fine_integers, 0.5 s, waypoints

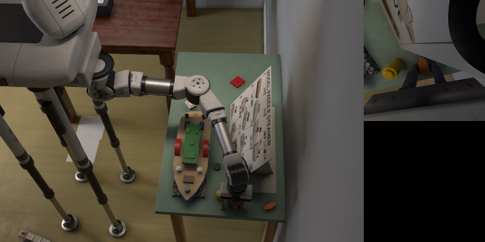R 759 -314 16, 0 0 -100, 100 -5 0, 34. Base. Camera 736 -1012 1528, -12 57 -81, 99 10 -7
75942,-31427,1635,-22774,-21629,-25,3360,0,0,0

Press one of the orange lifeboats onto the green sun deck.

75914,-31386,2099,-22776,-21632,-23,1061,9,-7,2
